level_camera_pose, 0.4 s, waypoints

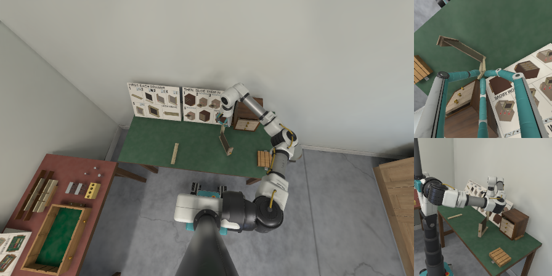R 116 941 518, 0 100 0, -36 0 93, 13, tips 0 -16 198, 10 5 197, -10 6 197. Base. Camera 1181, 0 92 40, 100 0 0
R529735379500600500464500593013t500500500i500500500m500500500 B500500500

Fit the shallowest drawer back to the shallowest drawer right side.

R529737379500600500464500593028t500495502i508505503m493504503
